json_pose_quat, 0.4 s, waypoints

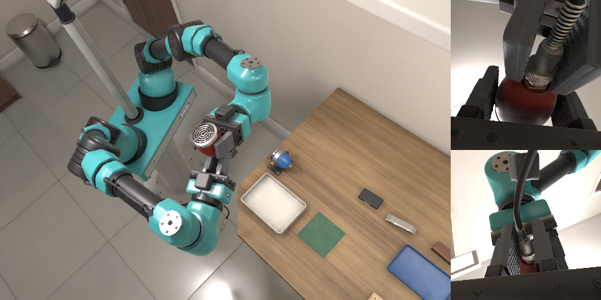R 645 -269 596, -13 98 11, -97 -11 -21, 18. L 629 -277 662, -15 -93 34, 97 -8 21, 60. Camera 952 -580 1396, -33 36 -87, 89 42 -16
{"right": {"position": [0.645, -0.269, 0.596], "rotation": [0.547, -0.544, 0.384, 0.507], "gripper": 0.018}, "left": {"position": [0.629, -0.277, 0.662], "rotation": [0.597, 0.478, 0.322, -0.558], "gripper": 0.060}}

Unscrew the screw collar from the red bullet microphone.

{"right": {"position": [0.646, -0.268, 0.598], "rotation": [0.671, -0.421, 0.467, 0.392], "gripper": 0.000}, "left": {"rotation": [0.597, 0.477, 0.322, -0.559], "gripper": 0.050}}
